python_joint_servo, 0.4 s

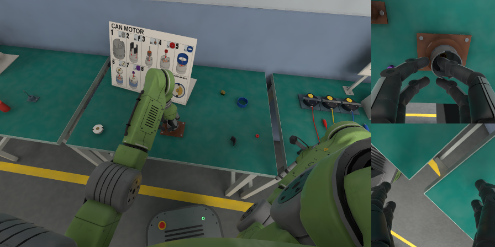R joints 59 -55 90 74 126 141 124, 236 -444 43, 2 0 -100, 54 -84 1, 126, tips 18 -74 147, 18 74 147, -18 74 147, -18 -74 147. L joints -25 -10 86 28 132 131 -130, 489 12 55, 0 0 -100, -29 -96 0, 11, tips 18 14 147, 18 -14 147, -18 -13 147, -18 13 147. Torso joints 632. Base. Camera 100 -11 684, 52 -8 -85, -15 -99 0
right.servo_j([1.023, -0.957, 1.578, 1.296, 2.206, 2.460, 2.171])
right.gripper.move(0.126)
right.move_thumb(0.018, -0.074, 0.147)
right.move_index(0.018, 0.074, 0.147)
right.move_middle(-0.018, 0.074, 0.147)
right.move_ring(-0.018, -0.074, 0.147)
left.servo_j([-0.428, -0.178, 1.504, 0.492, 2.309, 2.284, -2.264])
left.gripper.move(0.011)
left.move_thumb(0.018, 0.014, 0.147)
left.move_index(0.018, -0.014, 0.147)
left.move_middle(-0.018, -0.013, 0.147)
left.move_ring(-0.018, 0.013, 0.147)
torso.move(0.632)
base.move(0.000, 0.000, 0.000)

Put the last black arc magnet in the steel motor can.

left.servo_j([-0.427, -0.174, 1.540, 0.474, 2.284, 2.320, -2.289])
left.gripper.move(0.014)
left.move_thumb(0.018, 0.015, 0.147)
left.move_index(0.018, -0.016, 0.147)
left.move_middle(-0.018, -0.016, 0.147)
left.move_ring(-0.018, 0.016, 0.147)
